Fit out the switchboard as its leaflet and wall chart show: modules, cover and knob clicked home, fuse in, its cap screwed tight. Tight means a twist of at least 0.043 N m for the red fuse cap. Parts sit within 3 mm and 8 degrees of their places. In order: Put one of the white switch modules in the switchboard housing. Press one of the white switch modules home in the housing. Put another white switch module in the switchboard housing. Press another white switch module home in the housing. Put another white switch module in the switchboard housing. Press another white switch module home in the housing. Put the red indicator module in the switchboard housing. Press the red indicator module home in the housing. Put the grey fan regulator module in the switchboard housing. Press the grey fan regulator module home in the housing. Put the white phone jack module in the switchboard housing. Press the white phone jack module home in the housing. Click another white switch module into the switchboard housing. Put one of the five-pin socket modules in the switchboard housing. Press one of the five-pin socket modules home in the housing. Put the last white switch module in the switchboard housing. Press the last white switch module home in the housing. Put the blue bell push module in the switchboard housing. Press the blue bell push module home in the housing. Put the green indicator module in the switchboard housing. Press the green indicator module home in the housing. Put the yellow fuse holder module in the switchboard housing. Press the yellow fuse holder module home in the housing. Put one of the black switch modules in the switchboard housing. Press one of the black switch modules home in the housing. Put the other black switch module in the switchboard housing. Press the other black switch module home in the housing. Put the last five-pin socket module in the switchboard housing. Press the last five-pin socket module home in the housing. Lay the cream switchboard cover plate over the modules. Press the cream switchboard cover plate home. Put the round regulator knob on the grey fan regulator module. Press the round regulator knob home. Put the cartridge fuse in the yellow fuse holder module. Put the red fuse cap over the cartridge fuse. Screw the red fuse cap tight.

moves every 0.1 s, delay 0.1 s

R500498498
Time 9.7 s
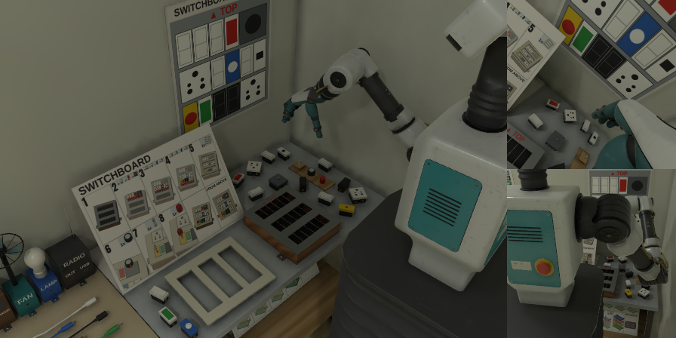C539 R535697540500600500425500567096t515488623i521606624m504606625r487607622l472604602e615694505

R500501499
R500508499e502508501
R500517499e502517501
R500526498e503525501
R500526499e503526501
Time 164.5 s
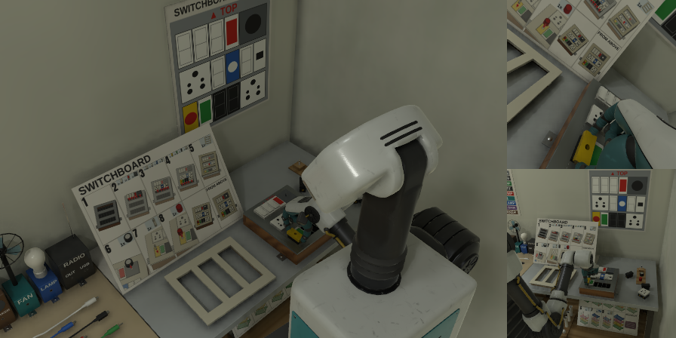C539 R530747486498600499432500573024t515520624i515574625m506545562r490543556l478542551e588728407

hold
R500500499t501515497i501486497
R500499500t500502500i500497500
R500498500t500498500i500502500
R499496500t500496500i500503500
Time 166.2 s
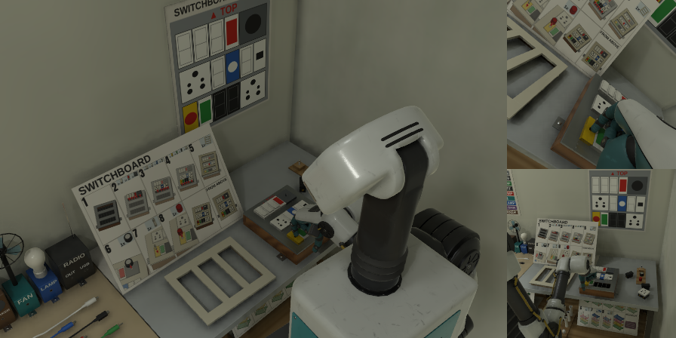C539 R536747479498600503432496573036t515512624i514582625m506543574r491540565l479539559e599727401

Ri503497501
hold
R500505499i502497501
R500497499
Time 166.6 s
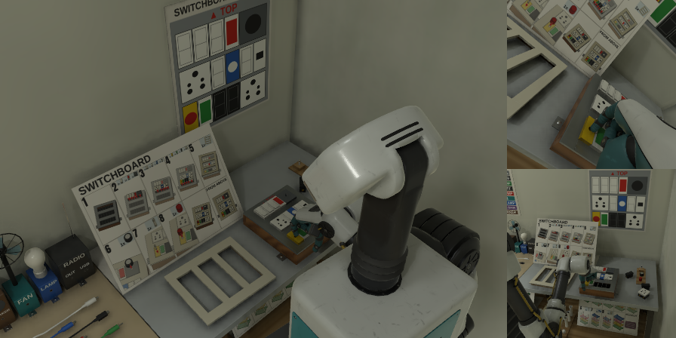C539 R536747480498600503432496573036t515512624i515582625m506543574r491540566l479539559e599727401

R500488506497502498500i502496501
R500480517498506498500
R500480531499510499500i499500500
R501488542499514499500i499502500
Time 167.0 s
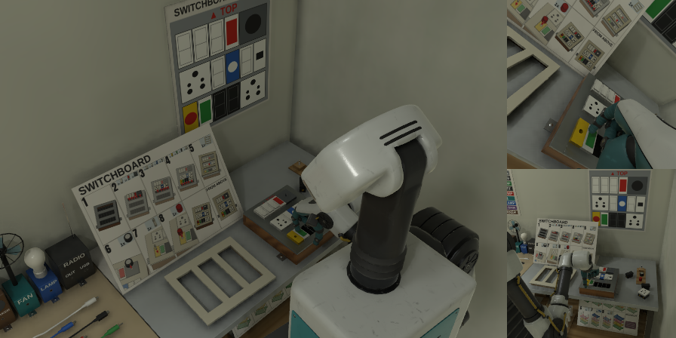C539 R537742486500600500437500578034t515512624i516579626m506543574r491540566l479539559e597725409

R501496551500516500500i499502500
R501498558500519500500
R502499562500521500500
R503498565501522499500
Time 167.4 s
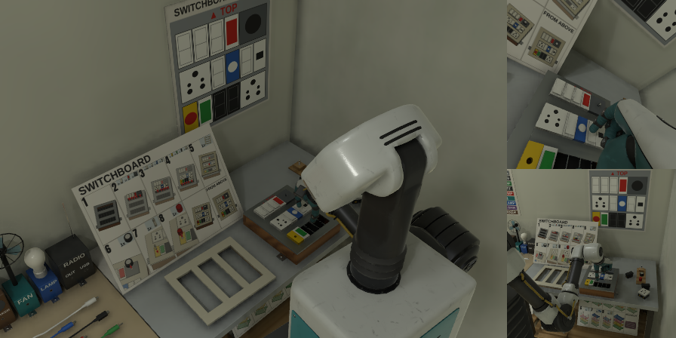C539 R538741508499600499459501591035t515512624i516581626m506543574r491540566l479539559e586722422

R503498566501522499500
R503498565501521499500
R502498561502520500500
R502498555502519500500
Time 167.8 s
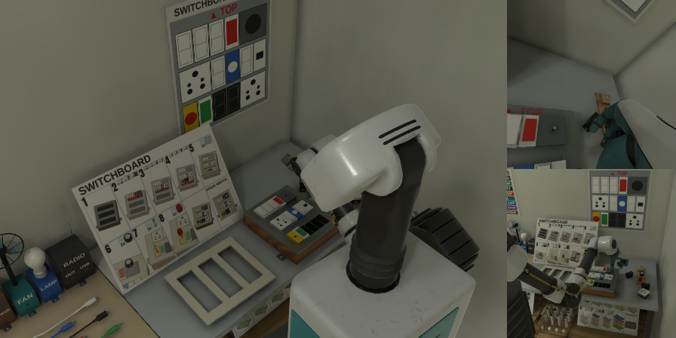C539 R539741531500600498483502599035t515512624i516581626m506543574r491540566l479539559e574716434

R502502547502516499500
R502509538501513499500
R501515525501509499500
R500518513
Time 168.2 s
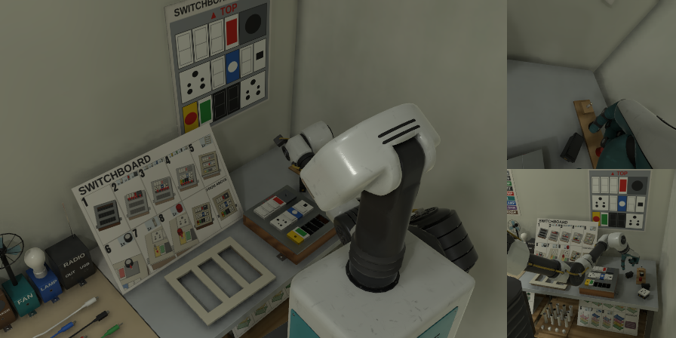C539 R541744549500600498504502600035t515512624i516581626m506543574r491540566l479539559e561703447

R499516503502502500500
R499509499
hold
hold
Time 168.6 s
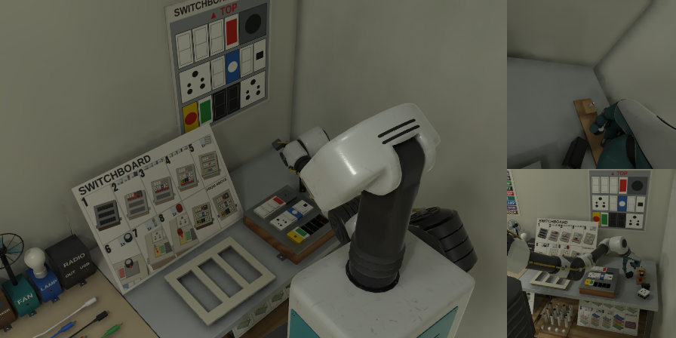C539 R540750552500600500507500600035t515512624i516581626m506543574r491540566l479539559e558699449

hold
hold
R501498498
hold
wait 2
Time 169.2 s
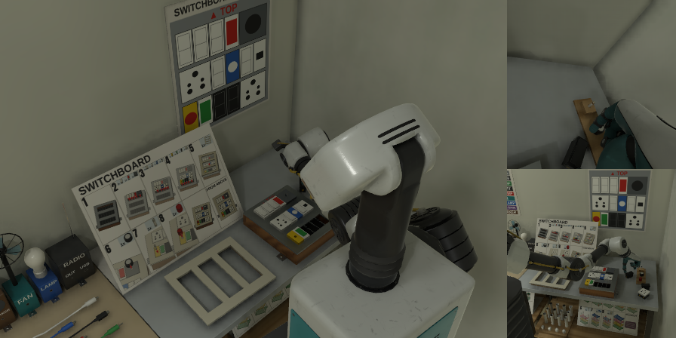C539 R541750552500600500507500600035t515512624i516581626m506543574r491540566l479539559e558699448

R500500497500499500500
R500504497
R500508497
R499510498
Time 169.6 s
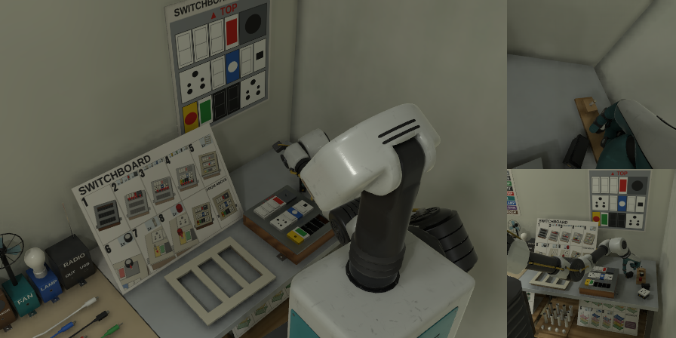C539 R541751551500600500506500600035t515512624i516581626m506543574r491540566l479539559e558700448

R499509498
R499507499t500506500i500495500
R500503499t500510500
R500501498t500505500i500495500
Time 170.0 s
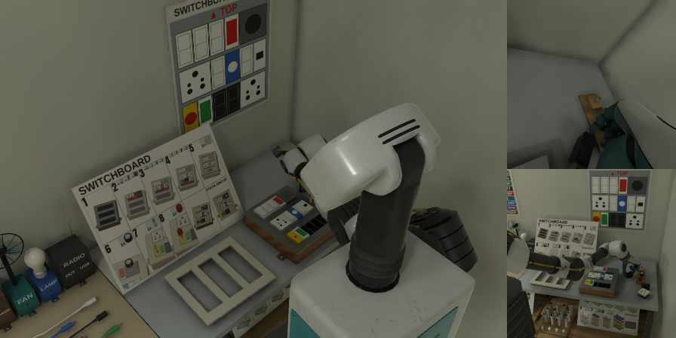C539 R540756551500600500506500600031t515515624i516578626m506543574r491540566l479539559e557699448

Rt500504500i500494500
R500499498t500507499i500490498
Rt502526493i503473492m500500498r499500498l500501498
Rt504541484i506460483m500500497r499500497l501500497
Rt504541484m500500497l501500497
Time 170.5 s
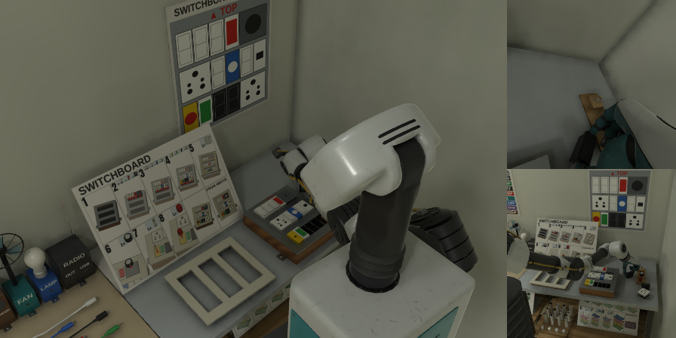C539 R540756551500600500506500600024t515520624i515573625m507543573r490540564l479539558e557699448

Rt504540485i506461485m500500497r500500497l501500497
Rt503536488i506464487m500500497r500500497
R500492498t502528492i505471492m500500497l500500498
R501481498t501522495i504478495m500500497r500501497l500500498
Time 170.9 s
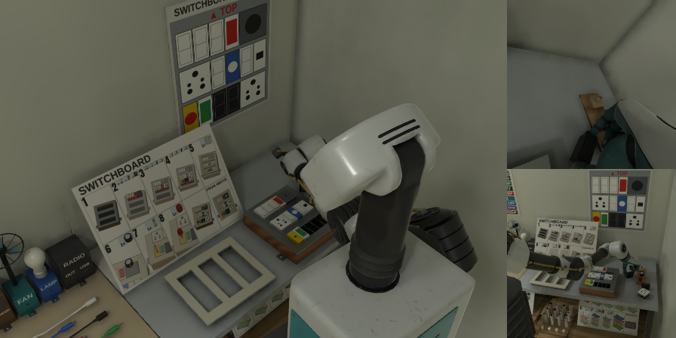C539 R540756551500600500506500600023t515520624i514573625m507544569r490540561l479539555e557699448

R500468495500498500500t500516497i503483497m500500497l500501498
R500457488500495500500t500511498i501487498m500500497r500501497l500501498
R499457477500491500500t501510498i501490498m500500497
R499468465500487500500t501511498i501489498m500501498r500501498l500501499
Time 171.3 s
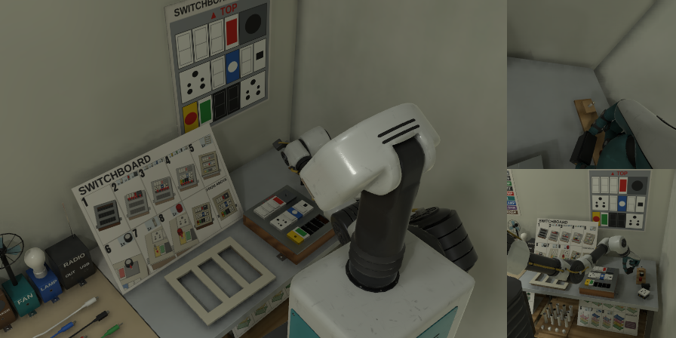C539 R540743548500600500502500600025t514519624i515574626m507544565r490541558l479540552e563704445

R499481454500482500500t502517496i502484496
R498491445499478500500t502525494i502476494r500502499l500501499
R498496439499475500500t502528492i503473492
R498498435499474500500t503530491i504471491
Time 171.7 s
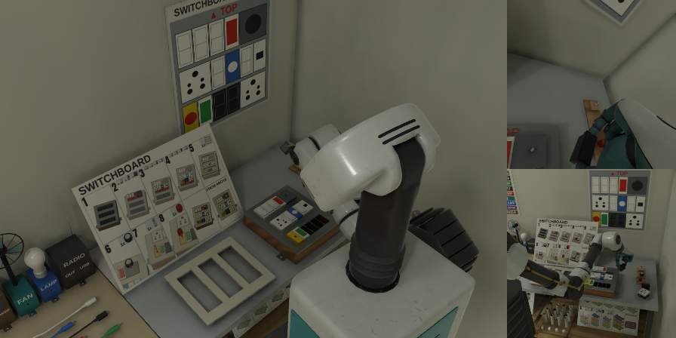C539 R540737530500600500477500597024t515520624i515574625m507544563r490543556l478541551e577715434

R498498435499474500500t503529492
R498498438499475500500t503528493i504472492
R498500445499478500500t502526493i502473492
R498502454499481500500t502525494i501475493m500501499
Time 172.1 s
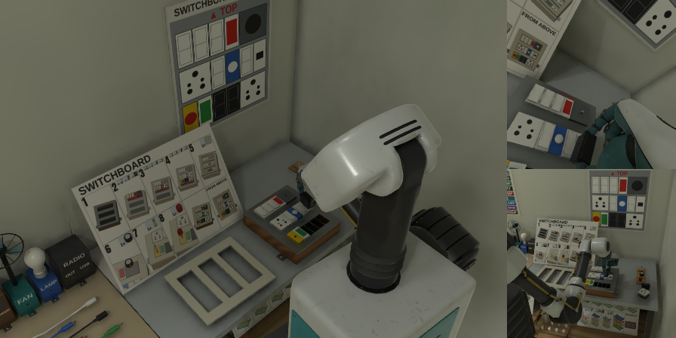C539 R539737508500600501449500586024t515520624i517573626m507545563r490543556l478541551e590720425

R498505465499486500500t502523494i501477494
R498509479499492501500t502521495i503480495
R499509490499496501500t502518496i503482496
Rt501517496i503483496
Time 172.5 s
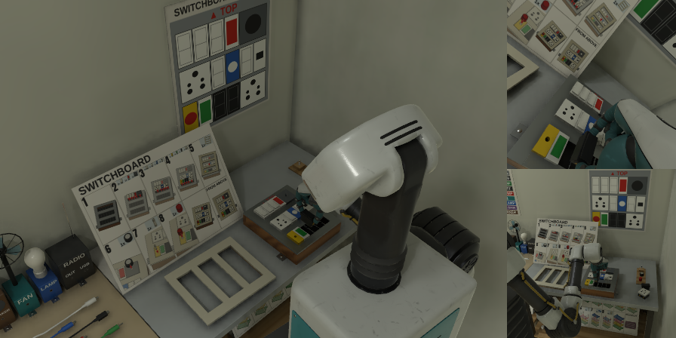C539 R539739494500600501433500574025t515520624i514574625m507545562r490543556l478541551e600720418

hold
Rt502520495i503480495
R499499499t502525494i503476494
Rt503529492i504472492
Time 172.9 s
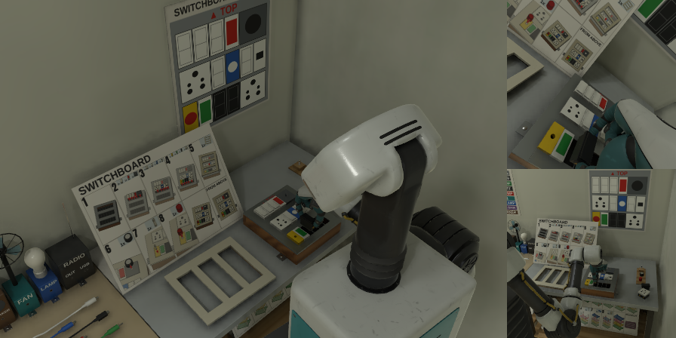C539 R539740494500600500432500573025t515520624i515574625m507545562r490543556l478541551e601720417

Rt503530491i504471491
R499499500t502529492
R498499500i502472491
R498499500
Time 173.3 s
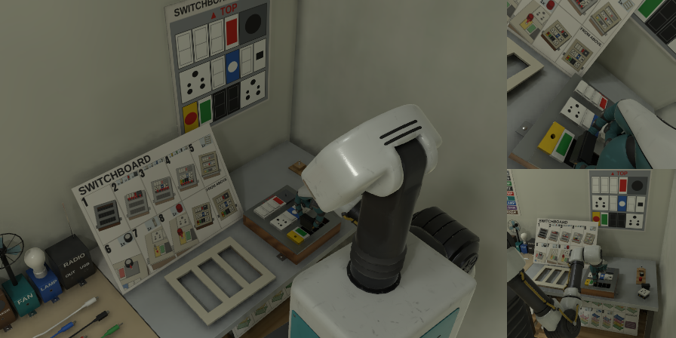C539 R539741494500600500432500573025t514520624i516573625m507545562r490543556l478541551e601720417

Rt503526493i503474493
Rt503524494i504477494
Rt503522495i504479495
Rt502521495i502480495
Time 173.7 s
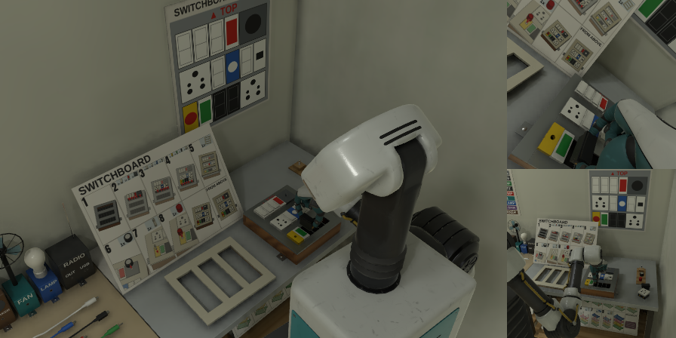C539 R538741494500600500432500573025t515520624i515573625m507545562r490543556l478541551e601721417

R499500498i502480495
R499502498t502522495i502479495
R499504498
R499504499
